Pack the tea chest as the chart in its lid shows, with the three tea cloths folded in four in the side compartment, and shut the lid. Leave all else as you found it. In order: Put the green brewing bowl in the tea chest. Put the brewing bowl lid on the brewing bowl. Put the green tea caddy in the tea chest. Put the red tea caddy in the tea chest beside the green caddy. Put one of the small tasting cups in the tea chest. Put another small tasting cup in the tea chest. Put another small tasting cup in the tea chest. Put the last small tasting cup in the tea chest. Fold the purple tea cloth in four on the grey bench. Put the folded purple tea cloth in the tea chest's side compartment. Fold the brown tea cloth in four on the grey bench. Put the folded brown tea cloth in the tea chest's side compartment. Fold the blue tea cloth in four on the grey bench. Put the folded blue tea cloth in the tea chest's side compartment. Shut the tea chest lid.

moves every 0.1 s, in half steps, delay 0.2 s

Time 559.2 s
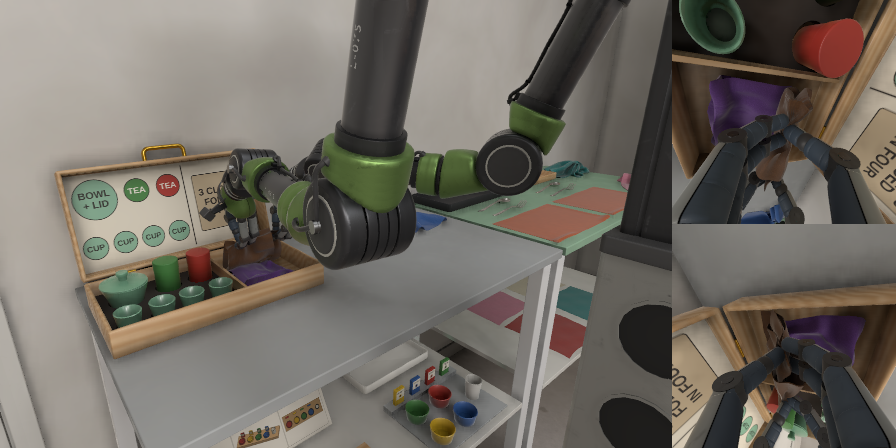C519 R466588481463592514553534422000t500493646i512506648m488505647e577536425 L448587466491593536433467566000t500508645i512497646m488497646e509540358

R525530469507500504500 L525532469507500504500
R527530470507500504500 L525530469507500504500
R525528469507500504500 L525530469507500504500
R524528470506500506500 L525528469507500504500
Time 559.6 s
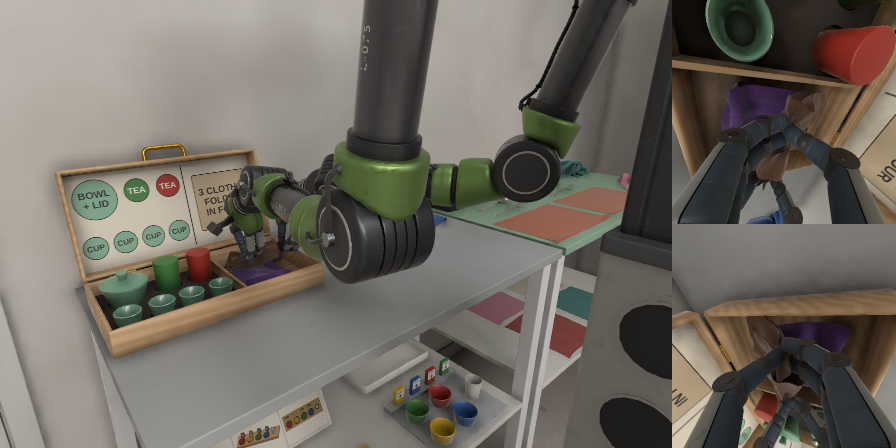C519 R470593477461590517552537423000t500493646i512506648m488505647e581538422 L451592462488591539433464565000t500508645i512497646m488497646e512540354

R519520479 L517520478
L512510486
hold
hold
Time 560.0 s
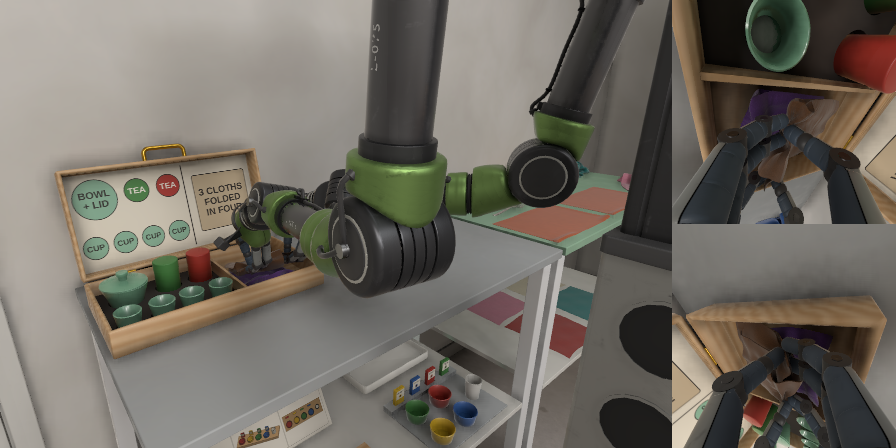C519 R473598472458589520551541424000t500493646i512506648m488505647e586539420 L455596458486590542434460564000t500508645i512497646m488497646e515541348

hold
hold
hold
hold
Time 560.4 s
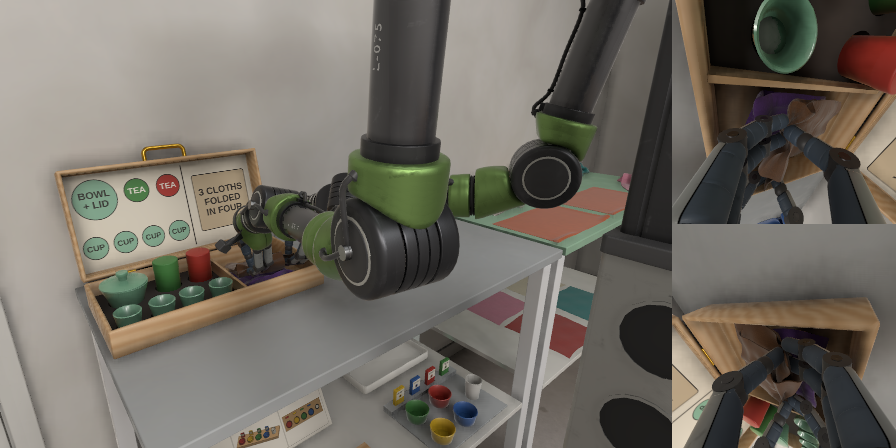C519 R473598472458588520551541424000t500493646i512506648m488505647e586539420 L455597457486589542434460563000t500508645i512497646m488497646e516541347

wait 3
Rm500481490 Li500518491
Rt500518490i500486492m500487493 Lt500485492i500511494m500511494
Rt500501496i500501497m500502497 Lt500499498i500496498m500496498
Rt500488499i500512499m500513499 Lt500511501i500485500m500486500
Rt500485500i500514499m500515500 Lt500514501i500483500m500484500
Rt500484501i500514500m500514501 Lt500514502i500485501m500485501
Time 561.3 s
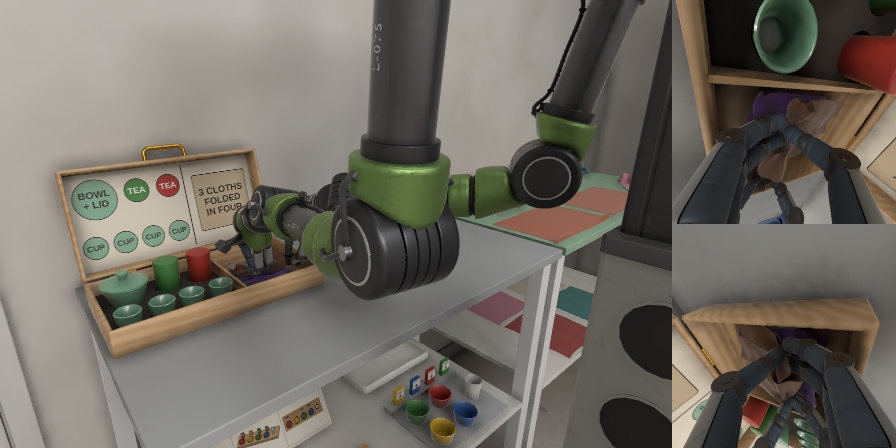C519 R473598472458588520551541424000t500493645i512508646m488507646e586539420 L455597457486589542434460563000t500508644i512495646m488494646e516541347

Rt500493501i500507501m500507501 Lt500506501i500493501m500493501
Rm500502500
Rt500501500i500499500
R503498499i500499500m500499500 Li500501500
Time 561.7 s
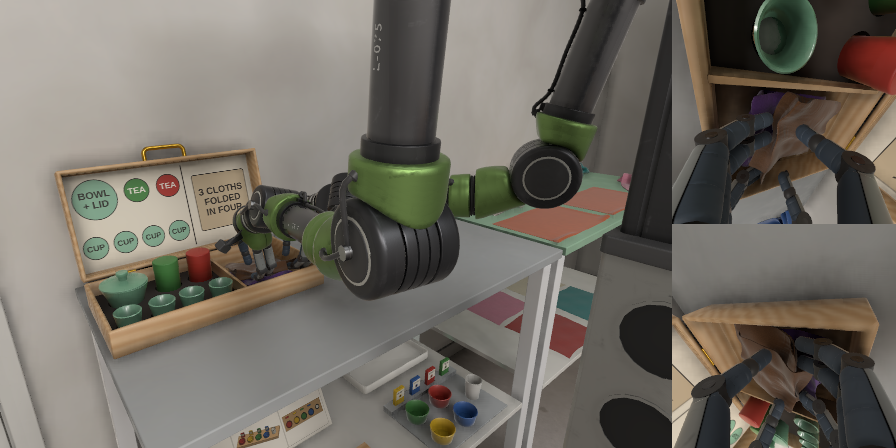C519 R473598472458588520551541424025t500478645i512521647m488521646e586539420 L455597457486589542434460563025t500521646i512479647m488480647e516541347

R504498501
R508498503
R508498503
R508498503
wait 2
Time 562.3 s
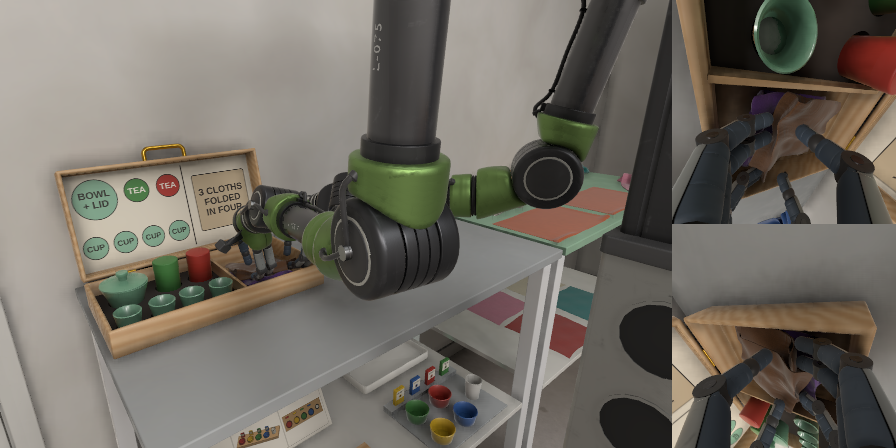C519 R474598472458588520551541424024t500479645i512520647m488520646e587539419 L455597457486589542434460563024t500521646i512480647m488480647e516541347

hold
R512484503 L505480492
R524468506500502500500 L510462485
R538456508498502496500 L515450481497498501500
R542452508495502490500 L517450478491500499500
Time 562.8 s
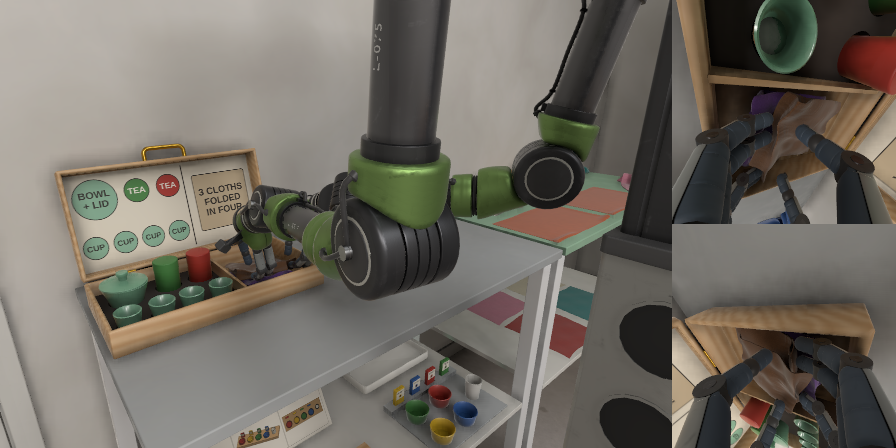C519 R475597473458588520551541424024t500479645i512520647m488520646e588540419 L455596457486589542434460563024t500521646i512480647m488480647e517541346

R543452507493500486500 L519452479488500497500
R542452506493500486500 L519454479484500495500
R544456505491498485500 L518458480483500494500
R547456505492500483500 L520460480483500494500
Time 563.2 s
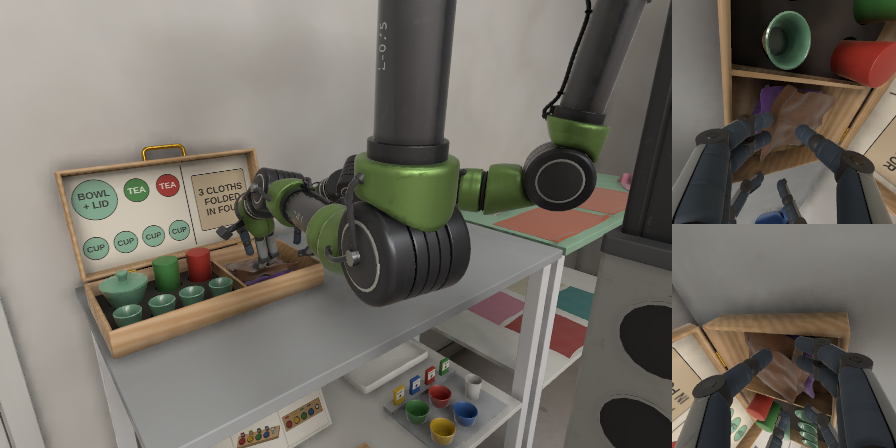C519 R481591474462590519552538423024t500479645i512520647m488520646e591540418 L457589453486591539434462564024t500521646i512480647m488480647e518541344

R548458503492500483500 L523462479483500494500
R551462502492502483500 L526466479484498495500
R554468502492502483500 L526470481483498496500
R557472501493504481500 L526474481482496495500
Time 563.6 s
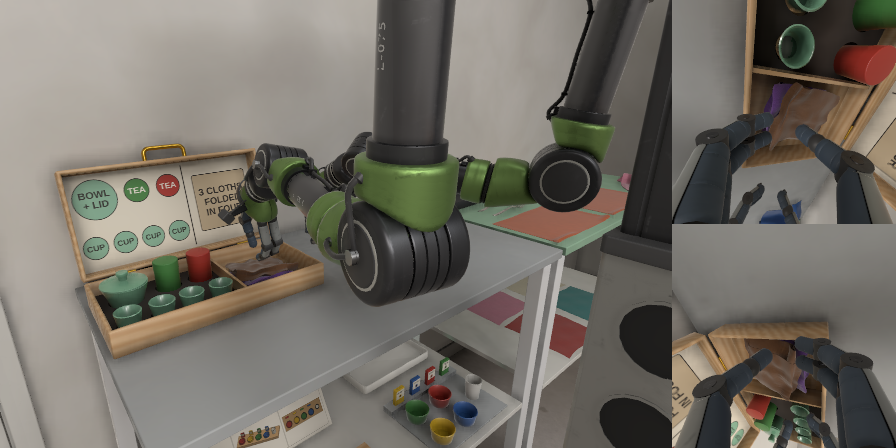C519 R489583475471595514555529421024t500479645i512520647m488520646e594540418 L461582450490595530432472568024t500521646i512480647m488480647e517541344

R558476502495504482500 L526478481482496495500
R559480501495504482500 L526482481482496495500
R559482501495504482500 L528484483483496496500
R559482501495504482500 L528484483483496496500
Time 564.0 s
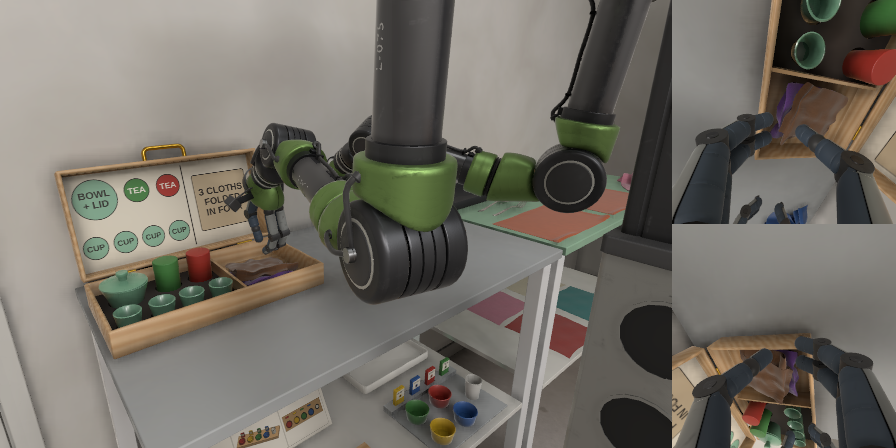C519 R497579475479597511556521420024t500479645i512520647m488520646e596541417 L464578447491597522431479569024t500521646i512480647m488480647e517541345

R559480501495504482500 L530484484483496496500
R558482499495504482500 L527484484485496497500
R543486500495504485500 L519490489489496498500
L512494493
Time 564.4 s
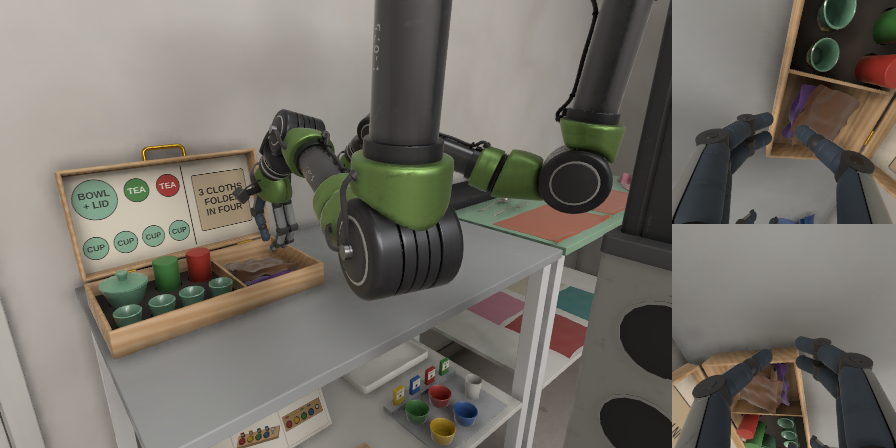C519 R508576476490599508556513418024t500479645i512520647m488520646e598541416 L469576444493599511428487569024t500521646i512480647m488480647e516541347

hold
L502498497498500499500
hold
hold
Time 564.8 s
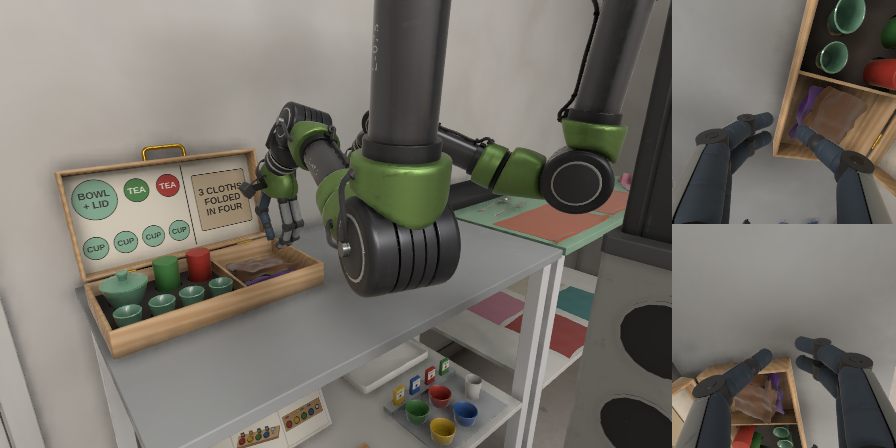C519 R512575476495600507555509417024t500479645i512520647m488520646e598541416 L471575443494600508427490568024t500521646i512480647m488480647e516541347

hold
hold
hold
R499500497
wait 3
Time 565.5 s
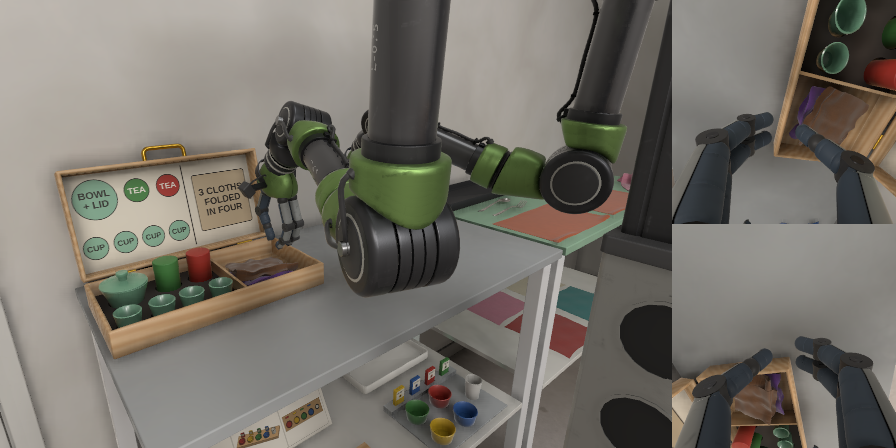C519 R512575476495600507555508417024t500479645i512520647m488520646e598541417 L471575443494600507427491568024t500521646i512480647m488480647e516541348

hold
B500498500
B500492500
B500482500
R506500502 B500472500
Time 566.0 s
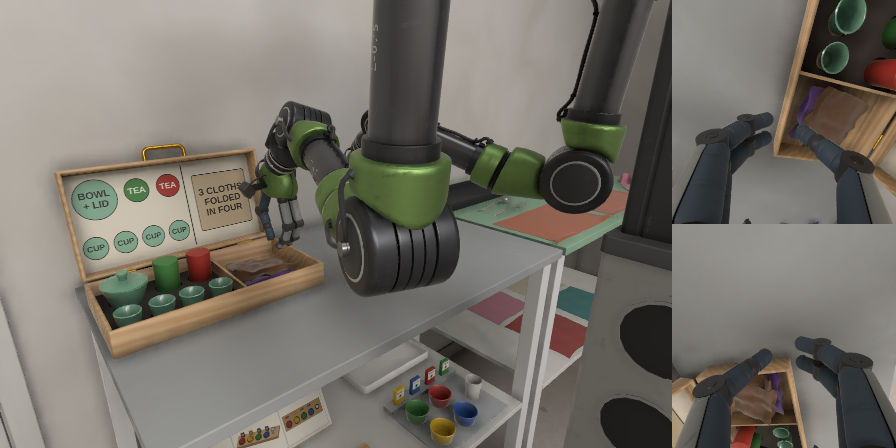C519 R512575476495600507555508417024t500479645i512520647m488520646e598541417 L471575443494600507427491568024t500521646i512480647m488480647e516541348

B500463500
B499455500
B499447500
B500442500
